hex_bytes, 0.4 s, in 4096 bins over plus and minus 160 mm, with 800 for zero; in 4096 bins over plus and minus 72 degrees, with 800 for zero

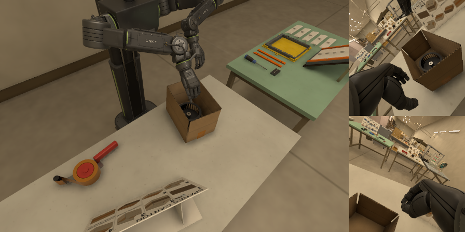R 108 571 579, 20 98 -2, 37 -9 -93, 0, tips 13 36 102, 17 44 104, 3 45 104, -11 48 102, -23 78 91. L 129 645 885, -2 100 5, -52 -5 85, 45, tips 12 -11 105, 18 -68 105, 3 -68 106, -10 -68 102, -24 -70 91. Base. Camera 893, 3 78 62, 100 -4 0

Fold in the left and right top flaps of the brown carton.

80080A807800800800FFF7FF8107FC8008008008007F38008008008007FE6F68038037F680380080080071880080080080080080080080080080080080080080080076A788845
